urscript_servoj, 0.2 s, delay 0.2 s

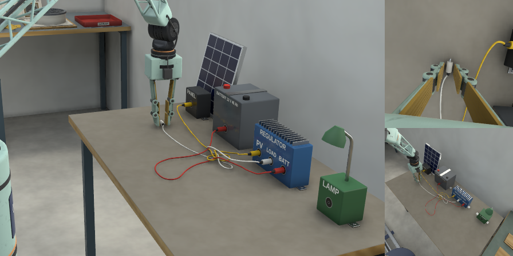R joints -35 55 87 0 38 -52, 758 501 828, 0 0 -100, 100 -6 0, 28. Torso joints 148. Camera -2 -1384 1552, 40 85 -35, 91 -41 3
servoj([-0.6025, 0.9662, 1.5121, 0.0016, 0.6677, -0.9069])
rq_move(215)
set_torso([0.148])

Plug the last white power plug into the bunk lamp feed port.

servoj([-0.6037, 0.9646, 1.5191, -0.0038, 0.6562, -0.9013])
rq_move(255)
